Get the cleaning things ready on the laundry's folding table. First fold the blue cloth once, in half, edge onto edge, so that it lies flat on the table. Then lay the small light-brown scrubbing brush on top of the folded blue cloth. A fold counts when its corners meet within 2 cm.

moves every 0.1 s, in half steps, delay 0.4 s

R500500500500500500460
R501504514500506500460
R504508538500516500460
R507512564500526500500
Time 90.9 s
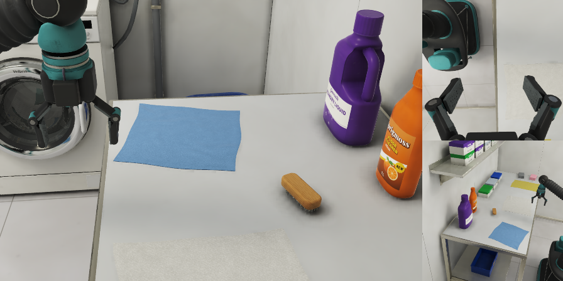C534 R450607404500600500599500512096e367598415

R508516583500534500460
R507518593500538500460
R507520594502538500473
R509520595502538500500
R509520595502540500500
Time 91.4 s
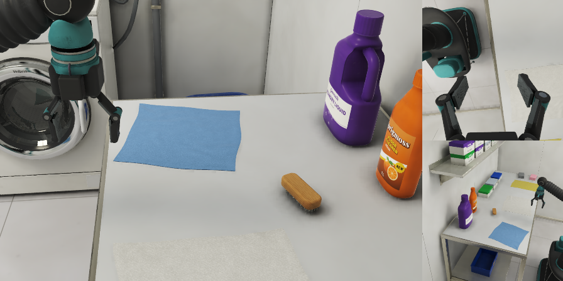C534 R451609414500600499600500498073e367597415

R509520595502540500500
R509520595502540500500
R509520597500540500500
R509522597500540500500
R509522595502540498500
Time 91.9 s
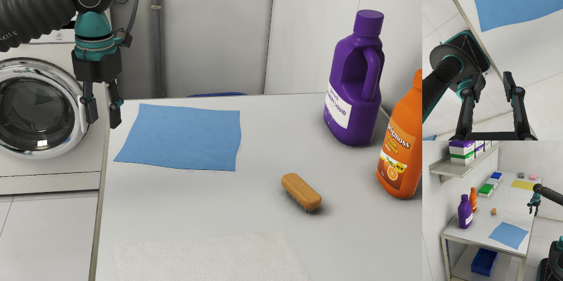C534 R453614439500600499593500463036e368598418

R509522593502540498500
R509522595502540500500
R511522595502538500500
R509522595502538500500
R509524595502540500500
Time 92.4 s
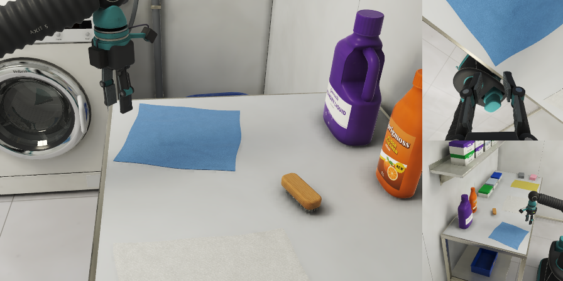C534 R455620464500600499574499433036e375599424

R509526593502540500500
R509524593500540500500
R507526591500540500500
R507530591502538500500
R506528578502530500500
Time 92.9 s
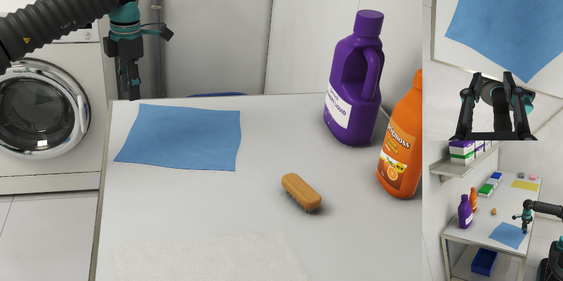C534 R458626489500600500545500411036e384603435

R507530562502520500500
R504522538502510500500
R501510516
hold
R500498498500500500500
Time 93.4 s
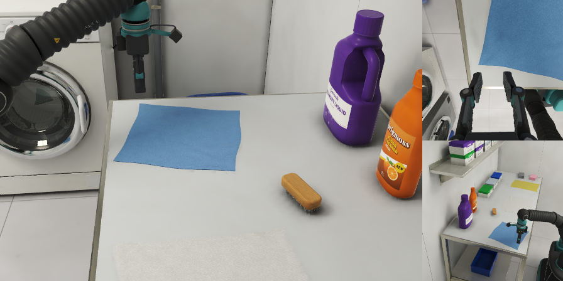C534 R460633511500600499515499401036e393610450

hold
R500500500
R500502500500498500500
R500510500500492500500
R498520502498486498500
R498528502498482498500
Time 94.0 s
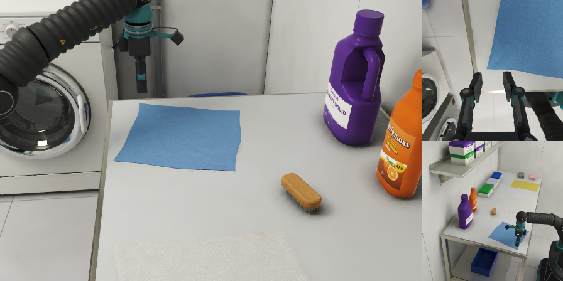C534 R460635515500600500513500401036e395612453

R498532502498478500500
R500532500498476500500
R498530502498478500500
R498526500498482500500
R500522500500484500500
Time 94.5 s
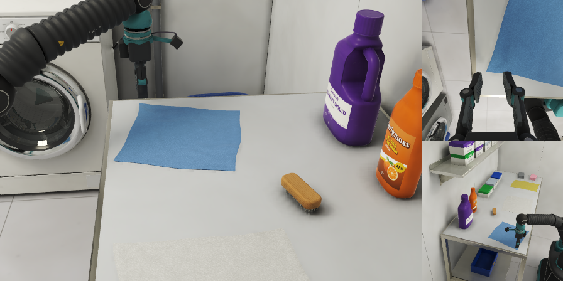C534 R460640515501600499523499403036e393611452

R500518500500490500500
R500514500500494500500
hold
hold
R500502498500500500490
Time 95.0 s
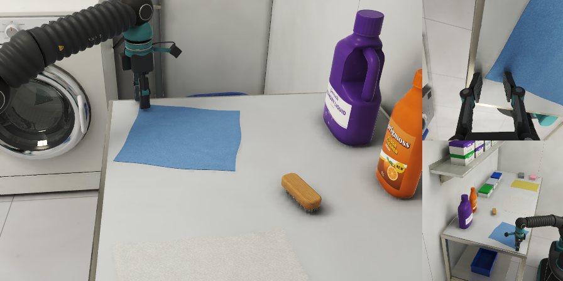C534 R460647515501600498540498408036e392610451

R502502494500500500482
R504502492
R505502490500500500477
R505502490
R505502490500500500490
R504502492500500500494
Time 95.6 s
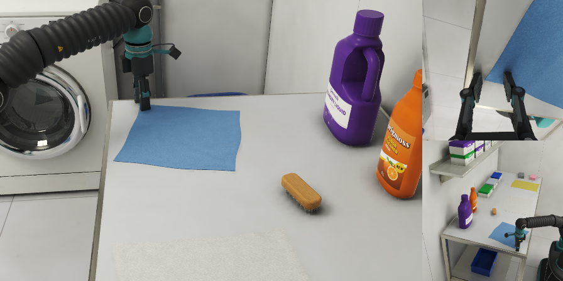C534 R460648515501600497542497409036e391609450

R504504492
hold
hold
hold
R502486496502500502500
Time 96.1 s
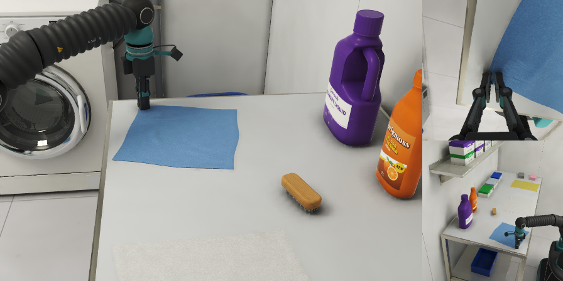C534 R461648512501600497542497409006e391609449

R505468490506500502500
R509448474506502500495
R516438461502502500500
R525442445500504500500
R530456433500508500500
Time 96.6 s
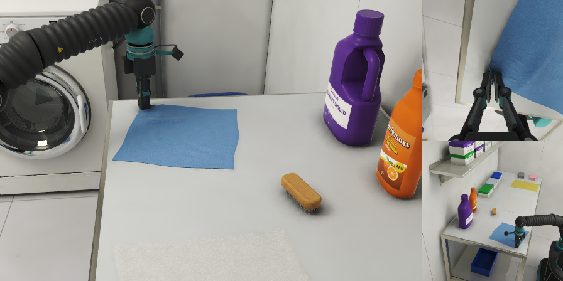C534 R461646511500600498542498409004e392609449

R534472424500516500500
R536486422502522502500
R534500420506528502500
R530506419508534502500
R520508421510536503500
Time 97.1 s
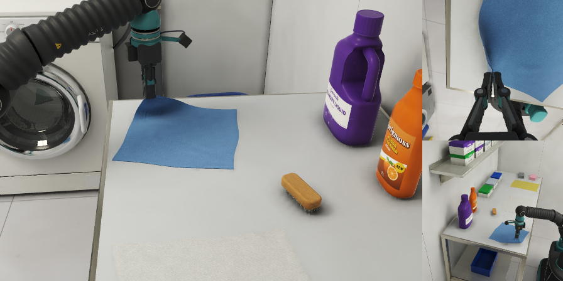C534 R467632498500600501538500407002e394608445

R508506424512536501500
R492498427514536501500
R477492433514534499500
R465490444512532499500
R456490458512528499500
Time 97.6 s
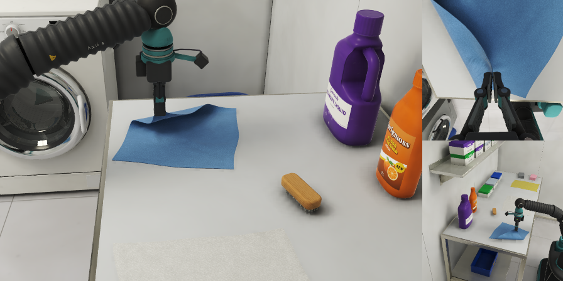C534 R475633477499600508510508401002e393606434

R457492474510522499500
R465492486508516498500
R480496495
hold
hold
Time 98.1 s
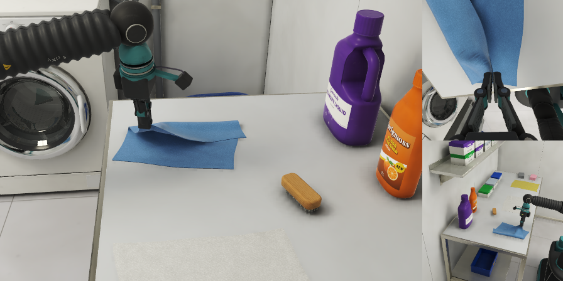C534 R467631462504598520483520404002e378599423

hold
hold
R488500497
R476500495
R468498494
R472500495
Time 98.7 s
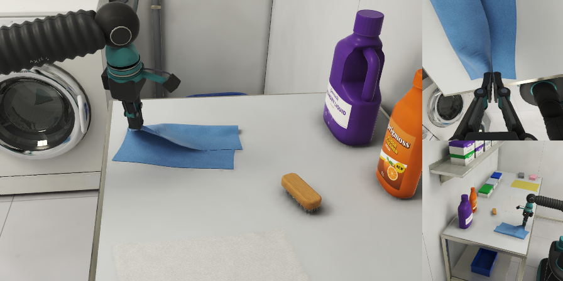C534 R463631461505597522478523405002e371598421

R482500495
hold
hold
hold
R500496500
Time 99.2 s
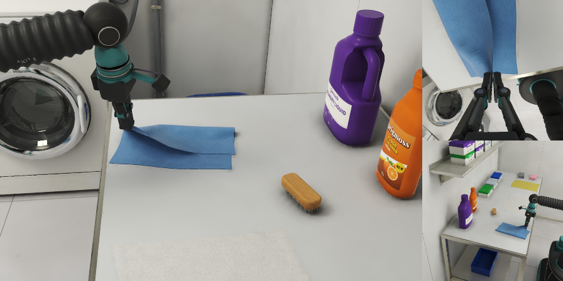C534 R458631460505597522478523405002e366597419

R498486498502492498500
R496474496502486496500
R496468496500488498500
R496470496498494502500
R498482498498498504500
hold
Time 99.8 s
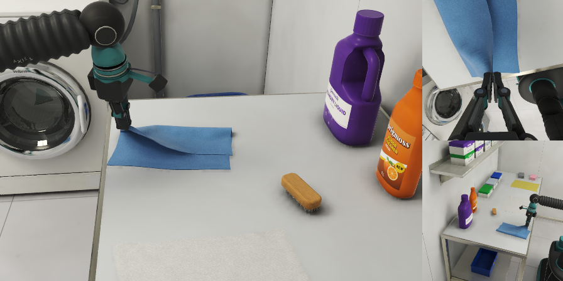C534 R457630460505597522480523405002e365597419

hold
hold
R497520488502492498500
R493538476502484496500
R489546471502488498500
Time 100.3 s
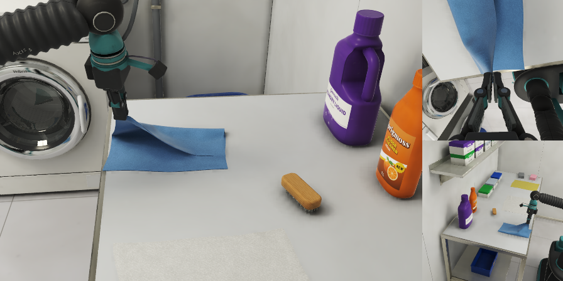C534 R456624459503597522486522404002e367598419

R487544475498496502500
R487544479
R487542483
R489540485
R491536485
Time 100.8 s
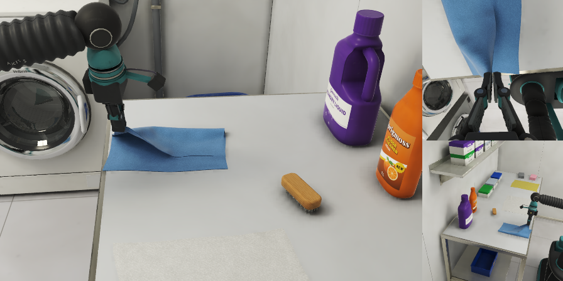C534 R455630455503597524493524403002e363597418

R493528486
R495522488500500500540
R498512494500500500540
R500504498500500500540
R500500500500500500540
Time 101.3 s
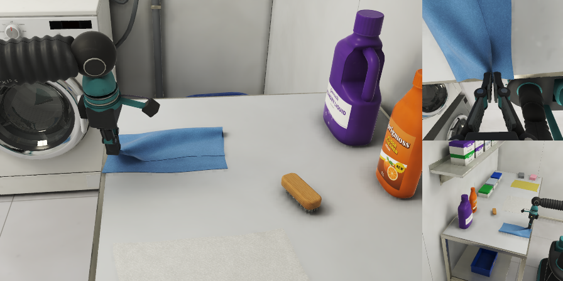C534 R452641450502597522493523403002e358597416

R498500500500500500540
hold
hold
hold
hold
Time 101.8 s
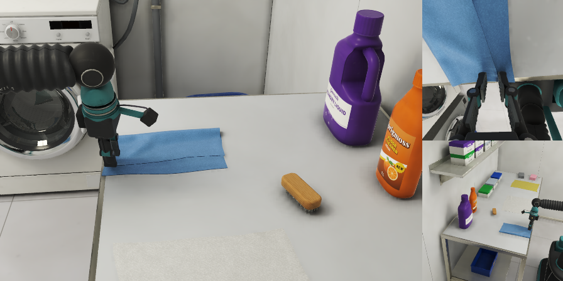C534 R452644449502597523493523403029e356597416

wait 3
R518484505494492500478
R540470510490486499500
R567472518484480499500
R585484520482476499500
R599502525480472499500
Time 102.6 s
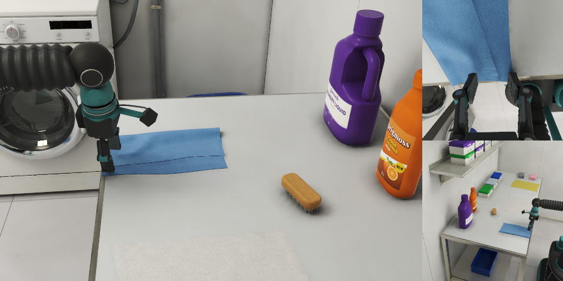C534 R451644449502597523493523403051e356597416

R597514525480472497500
R583528522482476497500
R563536517486482497500
R538534510492490500500
R516526505
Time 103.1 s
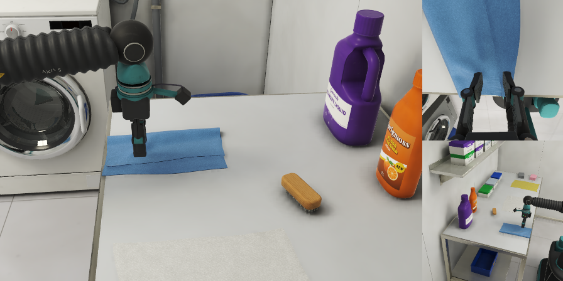C534 R469639453499600509511509401029e378599422

R504514500
hold
hold
R500502500500500498494
R500502502500500500489
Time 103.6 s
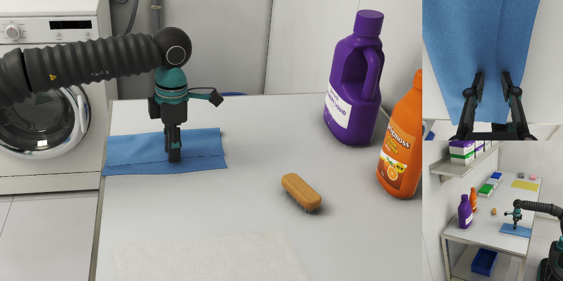C534 R483647457499600498525499403029e393604428

R500502504500500500500
R500502506500500500483
R498502508
R498502508
R498502506
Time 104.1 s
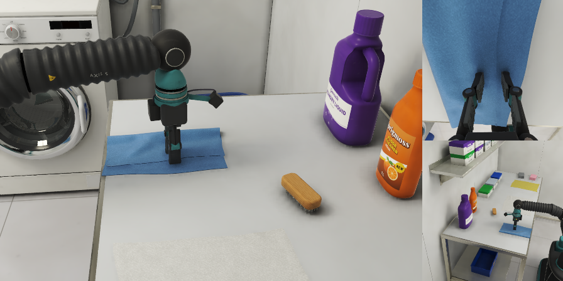C534 R483647457500600499525499403029e392604428

R498502504
hold
hold
R500502504500500500494
R498502506500500500494
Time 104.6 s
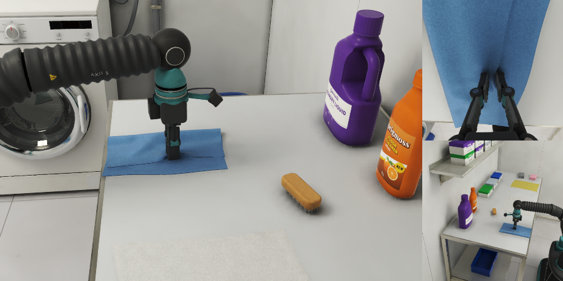C534 R483647459500600499525499403012e392604428

R498500506500500500494
hold
hold
R500500500500500500495
R500500500
hold
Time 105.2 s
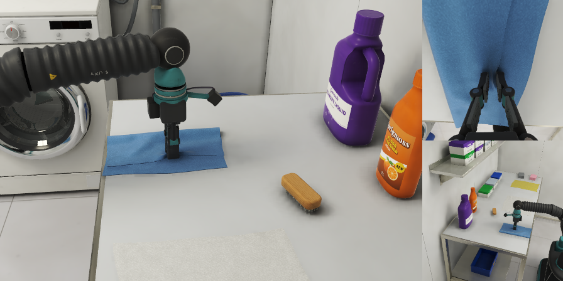C534 R482647460500600499525499403012e392604429

hold
hold
hold
R500490496
R499480490
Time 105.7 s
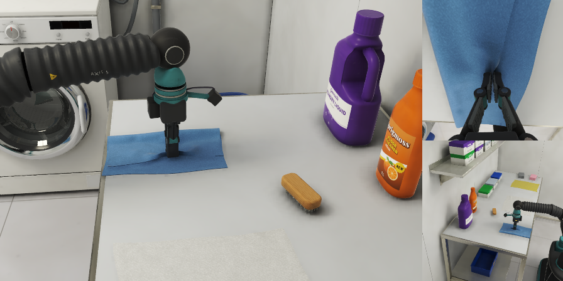C534 R482647460500600499525499403002e392604429

R499478482
R499484474
R500494468
R500500468
R499506472
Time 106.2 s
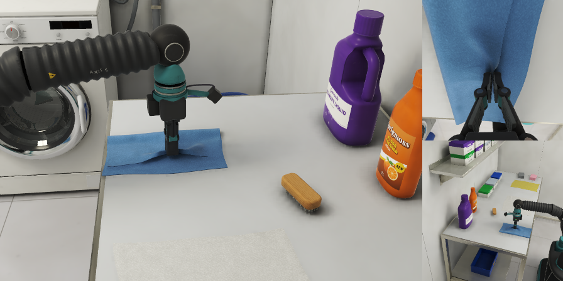C534 R482645458500600499525499403002e392604428

R499508474
R499506484
hold
R500500500
hold
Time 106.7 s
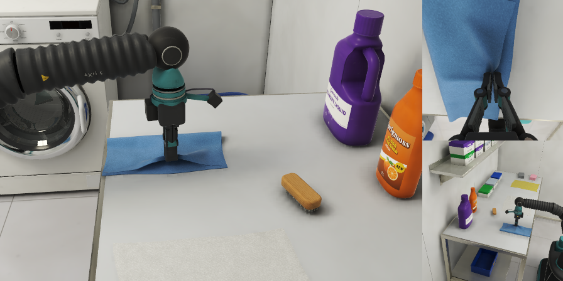C534 R482644451500600499525499403002e391603426

hold
R502506500
R502512500500500500540
R502512500500500500540
R500504500500500500540
R500500500500500500540
R500498500500500500539
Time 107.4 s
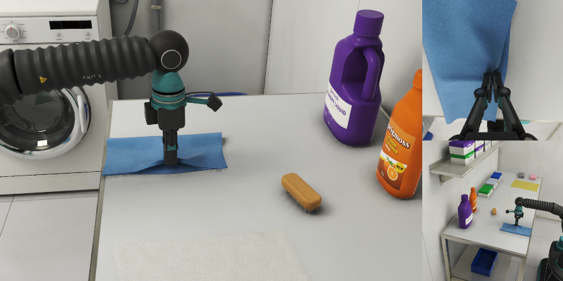C534 R482645450500600499525499403002e390603425

hold
R500500500
hold
hold
hold
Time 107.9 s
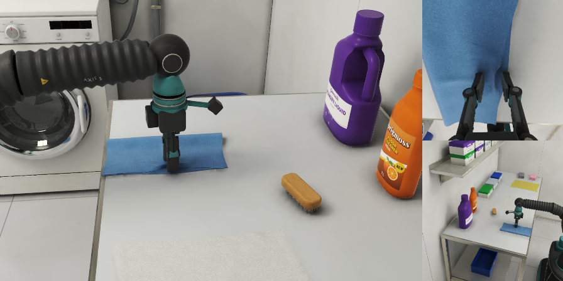C534 R483647450500600499525499403039e390603425

R504482498500506498525
R510464497500514494500
R520458493501522490500
R533462490499530486500
R543470486499534484500
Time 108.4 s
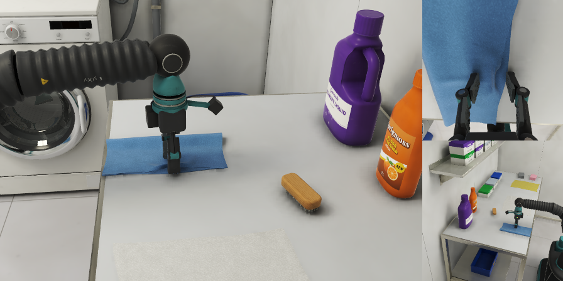C534 R483646450500600499525499403047e390603425

R549478485501534484500
R551484483501534484500
R551486483499534482500
R553488483499534482500
R553490483501534482500
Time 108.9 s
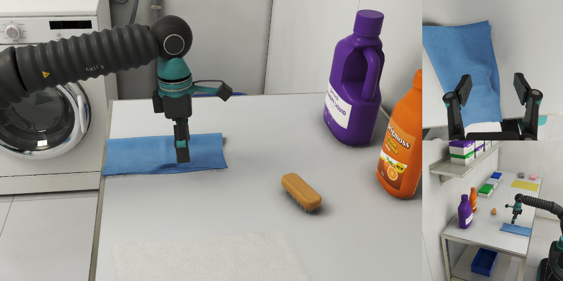C534 R490637447511599497500497400070e393604426

R553494483501534484500
R553492483499536484500
R555496481499536484500
R553496481499534482500
R553498481501534482500
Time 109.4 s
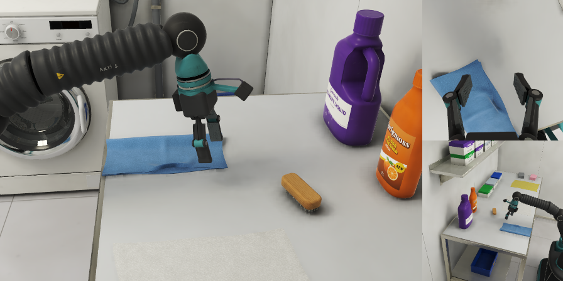C534 R504634442524597492469500405070e400607426

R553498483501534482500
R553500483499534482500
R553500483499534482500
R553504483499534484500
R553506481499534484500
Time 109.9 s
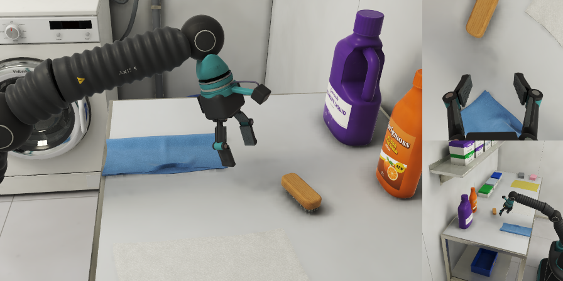C534 R519633438534593483441507420070e410612428

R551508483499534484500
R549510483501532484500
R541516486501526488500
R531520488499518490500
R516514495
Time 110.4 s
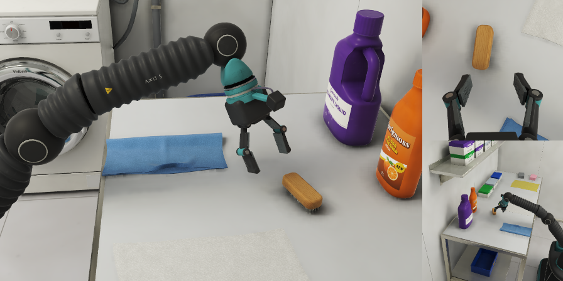C534 R532633433540587471421517441070e422621430

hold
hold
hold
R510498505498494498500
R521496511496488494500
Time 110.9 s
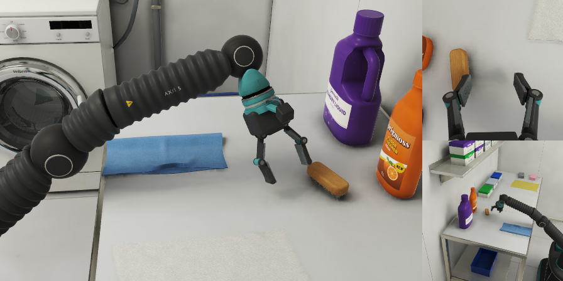C534 R540637430542583464414524456070e431631432

R531496518492482492500
R537496522491478489500
R545500526491474487500
R547502528491472485500
R545506526491474485500
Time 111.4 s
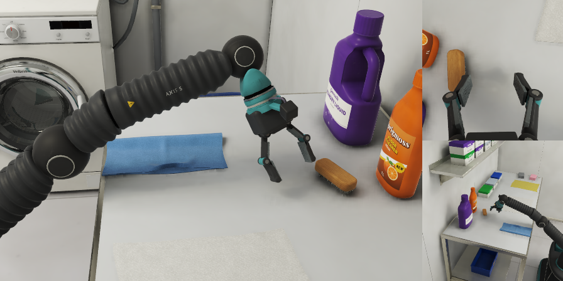C534 R543637432546582465417525450070e432631433

R541512520491476487500
R539522512494484492500
R536528504498492496500
R530528498
R520520495500498498500
